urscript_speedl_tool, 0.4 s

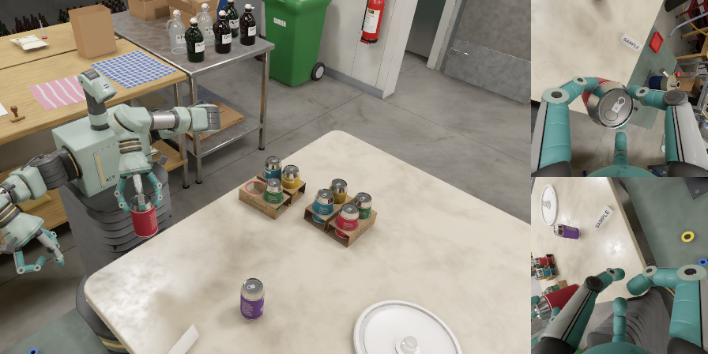R -473 859 703, 61 77 -16, -75 63 21, 10, tips 0 1 147, 17 10 108, -16 10 108. L -302 825 880, 22 79 -58, 28 -62 -74, 54, tips 0 23 143, 37 -20 146, -36 -18 146. Base. Camera 2012, 3 63 78, 100 -5 0

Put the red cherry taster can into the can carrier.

speedl(in_tool([-0.002, -0.002, 0.000, 0.00, 0.00, 0.00]), a=5) # right
rq_move(237) # right
set_thumb([0.000, 0.000, 0.000]) # right
set_index([0.000, 0.000, 0.000]) # right
set_middle([0.000, 0.000, 0.000]) # right
speedl(in_tool([0.265, -0.088, -0.067, -0.01, 0.34, -0.45]), a=5) # left
rq_move(184) # left
set_thumb([0.000, 0.000, 0.000]) # left
set_index([0.000, 0.000, 0.000]) # left
set_middle([0.001, -0.002, -0.002]) # left
set_base([0.000, 0.000, 0.000])
